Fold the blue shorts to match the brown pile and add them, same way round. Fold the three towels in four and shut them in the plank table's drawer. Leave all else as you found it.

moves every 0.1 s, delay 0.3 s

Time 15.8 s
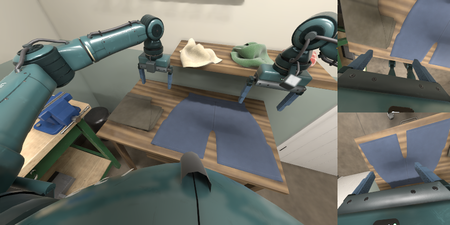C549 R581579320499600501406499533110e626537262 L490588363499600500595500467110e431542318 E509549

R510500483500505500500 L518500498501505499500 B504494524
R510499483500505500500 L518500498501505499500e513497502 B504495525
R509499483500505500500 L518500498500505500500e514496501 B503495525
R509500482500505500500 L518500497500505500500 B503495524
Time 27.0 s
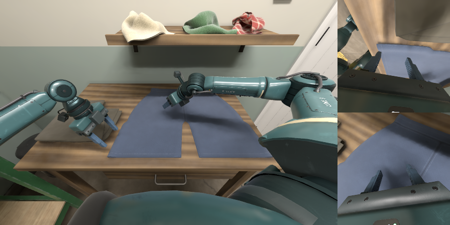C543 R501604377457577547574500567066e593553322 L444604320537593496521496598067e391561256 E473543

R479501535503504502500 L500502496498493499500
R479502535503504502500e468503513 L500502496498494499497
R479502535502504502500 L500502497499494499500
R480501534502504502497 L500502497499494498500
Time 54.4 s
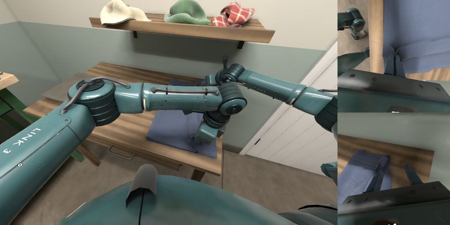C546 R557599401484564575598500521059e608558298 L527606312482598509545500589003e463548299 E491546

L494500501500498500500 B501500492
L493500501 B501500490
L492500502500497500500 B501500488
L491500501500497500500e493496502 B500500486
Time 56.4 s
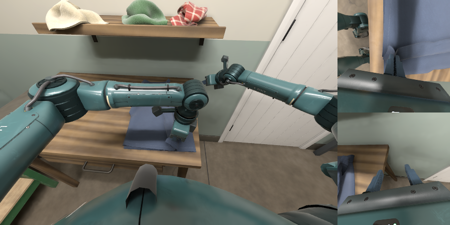C546 R557599401484564575598500521059e608558298 L504606314480598505521499598003e441548302 E491546

L485500498500495500500 B501500476
L485500498500495500500e485498498 B501500477
L486499498500496500500e486497498 B501500478
L487500498500496500500e487498498 B501500479
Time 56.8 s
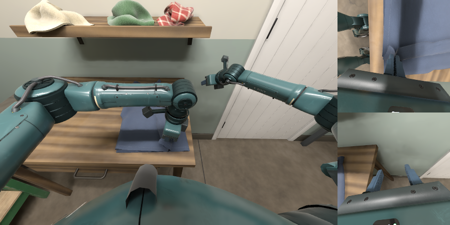C546 R557599401484564575598500521059e608558297 L497606313480598503514500599003e435549301 E491546

L487500498500496501500 B501499480
L488500497500496501500 B501499481
L489500498500496500500e488513496 B501500483
L490500497500497500500e489527494 B501501484
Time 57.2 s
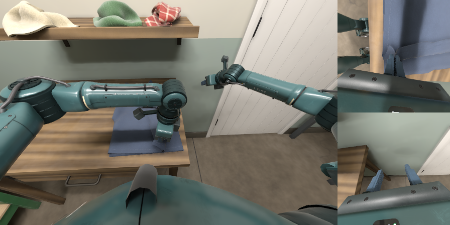C546 R557599401484564575598500521059e608558298 L491606312480598502507500600003e429548301 E491546

L491500498500497500500e493528494 B501500486
L493500498500498500500e495524494 B500500487
L493500499500498500500e497518495 B500500489
L494500499500498500500e496515495 B500500491
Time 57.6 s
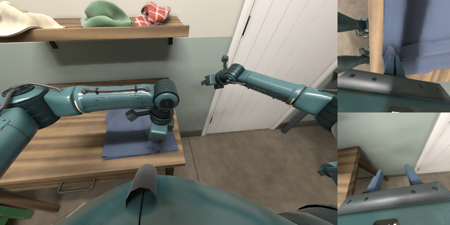C546 R557599401484564575598500521059e608558298 L487606311479598501502500600003e425556298 E491546

L495500499500498500500e498512496 B501500493
L497500499e498509497 B501500495
L498500499 B500500496
hold
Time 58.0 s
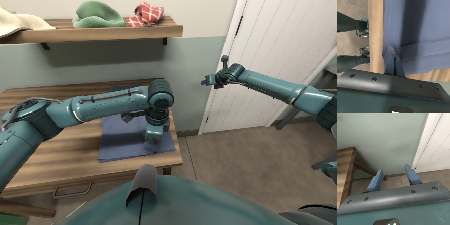C546 R557599401484564575598500521059e608558298 L484606311479598500499500600003e423563296 E491546

hold
hold
E501500
E514502
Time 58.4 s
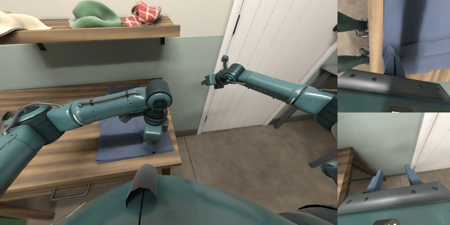C546 R557599401484564575598500521059e608558299 L483606310479598500499500600003e422564295 E491546

E538507
E561511
E568512
E552509
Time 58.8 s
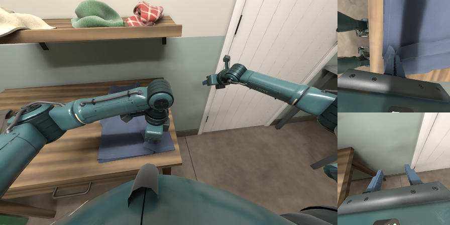C547 R566599398488564576599500516059e611557293 L487606311479598501504500600003e426564299 E494546

hold
hold
hold
hold
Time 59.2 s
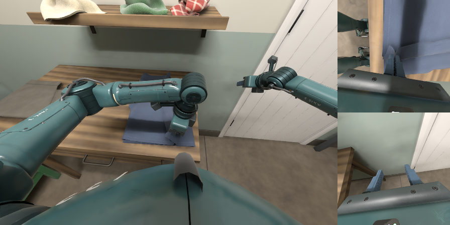C549 R604598379506564576600500492059e623556266 L507605313480598506527500596003e445563315 E508549

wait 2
L500499500501503503500e505492502
L501498500503506505500e508480505
L502497500504508507500e514476505
L503497500504509508500e516476504
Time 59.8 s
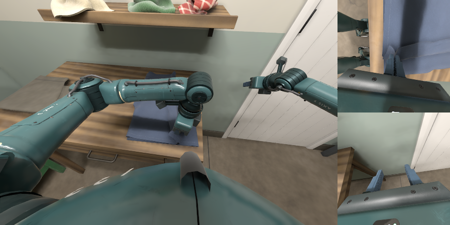C549 R606598377507564576600500491059e624556264 L509605313480598506529500596003e447562317 E509549

L503497499504510509500e521476502
L504498499504511510500e522474501
L505498499504511511500e525473499
L505499499505510511500e529476496
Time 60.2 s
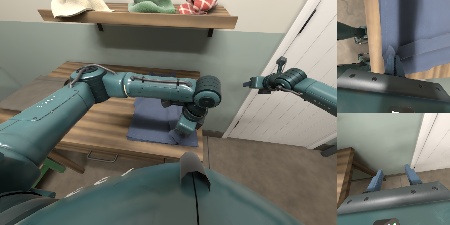C549 R606598377507564576600500491059e624556264 L510603313471594514540499592003e454551318 E509549

L506499499507508512500e532479494
L506501499509505513500e536480490
L506503498509503513500e538482487
L506503498509503512500e537487485
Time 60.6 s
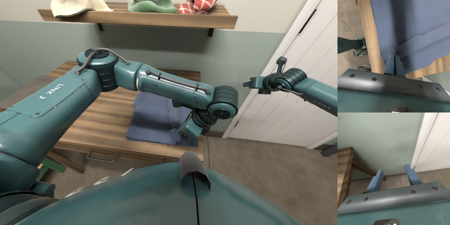C549 R606598377507564576600500491059e624557264 L512604312459587526553500585003e465542317 E509549

L507504498509503511500e536490483
L507505498508502511500e534494482
L507505498507502510500e527498484
L506505498505502508500e521504487
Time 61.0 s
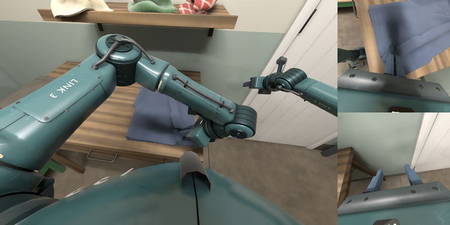C549 R606598377507564576600500491059e624557264 L514604311445574539558500582003e481535311 E509549

L504503499503501504500
hold
L500500500
hold
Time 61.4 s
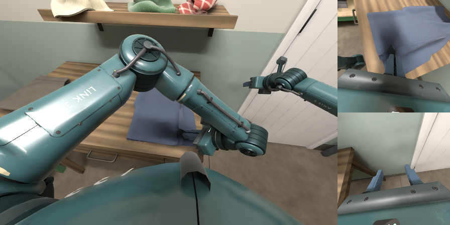C549 R606598377507564576600500491059e624556264 L517606311437562547559500580003e490535305 E509549

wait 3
L507500495498501498530
L514501491497500496535
L517500490496500495500e504508498
L517500492495500494525
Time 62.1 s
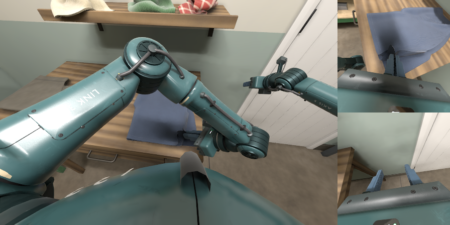C549 R606598377507564576600500491059e624556264 L517606311437562547559500580005e490536305 E509549

L515499494495500494500
L513498495495500494512
L511498495495500493500
L509498497495500493503
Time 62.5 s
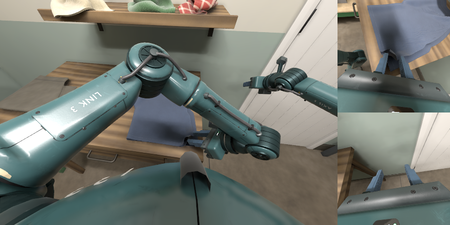C549 R606598377507564576600500491059e624556264 L525606307443570542559500580043e491538305 E509549

L506497498495500493500
L503497498495500493500
L501496499495500494500
L501495499495500494503
